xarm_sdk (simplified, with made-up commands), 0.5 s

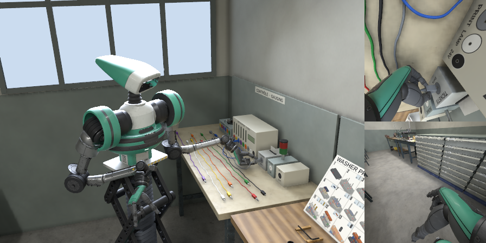R 277 -196 91, 60 0 -80, -1 -100 -1, 72, tips 15 -12 123, 15 106 124, 6 43 74, -10 40 66, -22 39 60. L 294 639 52, 94 33 -4, 2 7 100, 5, tips 15 -33 124, 16 -60 125, 7 -45 63, -10 -43 56, -22 -42 51. Base. Camera 1170 -859 850, -67 68 -30, 72 69 -5
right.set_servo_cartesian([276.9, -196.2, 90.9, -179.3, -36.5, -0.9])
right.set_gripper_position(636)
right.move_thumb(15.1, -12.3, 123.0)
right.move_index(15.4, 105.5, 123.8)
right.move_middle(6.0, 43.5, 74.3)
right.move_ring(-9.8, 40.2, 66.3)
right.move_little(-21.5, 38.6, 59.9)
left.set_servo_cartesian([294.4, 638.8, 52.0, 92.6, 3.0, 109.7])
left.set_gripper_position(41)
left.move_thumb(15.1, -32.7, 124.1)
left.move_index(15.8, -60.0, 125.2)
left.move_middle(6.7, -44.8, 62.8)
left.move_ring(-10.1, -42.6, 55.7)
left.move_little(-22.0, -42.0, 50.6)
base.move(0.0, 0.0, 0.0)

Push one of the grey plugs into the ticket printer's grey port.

right.set_servo_cartesian([276.8, -196.1, 90.9, -179.3, -36.6, -0.9])
right.set_gripper_position(633)
right.move_thumb(14.9, -12.0, 123.1)
right.move_index(15.6, 105.6, 124.2)
right.move_middle(6.0, 43.5, 74.2)
right.move_ring(-9.8, 40.2, 66.2)
right.move_little(-21.3, 38.6, 59.9)
left.set_servo_cartesian([296.6, 639.4, 48.4, 92.5, 3.1, 109.7])
left.set_gripper_position(0)
left.move_thumb(17.1, -51.1, 118.1)
left.move_index(18.6, -42.7, 119.0)
left.move_middle(6.7, -44.9, 62.8)
left.move_ring(-10.6, -42.0, 56.2)
left.move_little(-21.6, -42.0, 50.6)
base.move(0.0, 0.1, 0.0)
